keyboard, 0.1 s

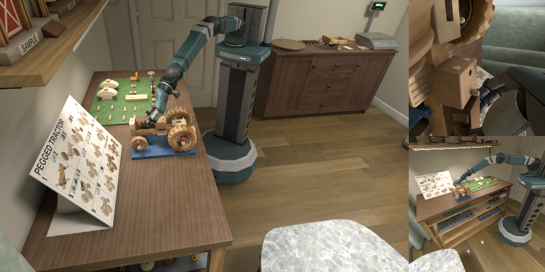R -220 581 892, -71 67 -20, 27 0 -96, 35, tips 15 22 124, 24 71 125, 6 71 125. Base. Camera 1560, 3 59 80, 100 -4 0

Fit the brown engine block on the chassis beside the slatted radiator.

> f1 x14
